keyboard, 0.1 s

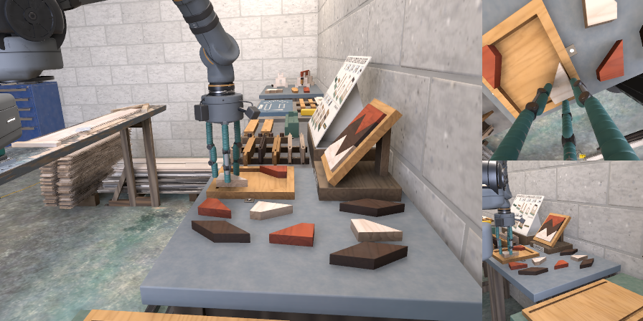R -50 286 872, 0 100 -1, 13 -1 -99, 47. Base. Camera 338, -1 28 96, 100 4 0

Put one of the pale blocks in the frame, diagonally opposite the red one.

> a1 f3 s1 x5
